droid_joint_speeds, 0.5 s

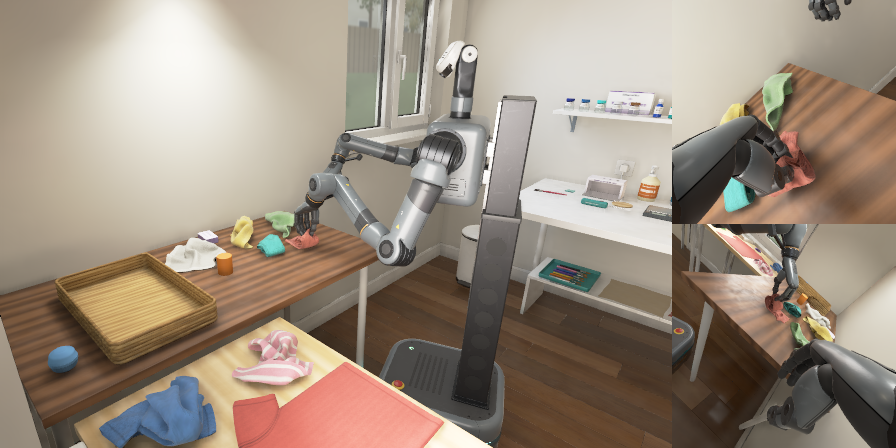R joints 29 49 -15 88 86 -85 -57, 584 -283 841, 0 1 -100, 22 98 1, 40, tips 17 18 124, 26 76 124, 6 75 125, -15 75 121. L joints 11 16 -27 115 16 -85 10, 519 97 802, -9 5 -100, -89 45 10, 3, tips 18 -40 122, 25 -60 124, 6 -59 124, -13 -55 121. Torso joints 607. Base. Camera -83 1379 1378, 34 -87 -36, -93 -37 2

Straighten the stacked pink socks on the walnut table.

[0.00, 0.00, 0.00, 0.00, 0.00, 0.00, 0.00, 0.58, 0.000, 0.000, 0.000, 0.000, 0.000, 0.000, 0.000, 0.000, 0.000, 0.000, 0.000, 0.000, 0.43, -0.11, 0.00, -0.44, 0.16, -0.46, 0.09, 1.00, 0.000, 0.000, 0.000, 0.000, 0.000, 0.000, 0.000, 0.000, 0.000, 0.000, 0.000, 0.000, 0.000, 0.000, 0.000, 0.000]
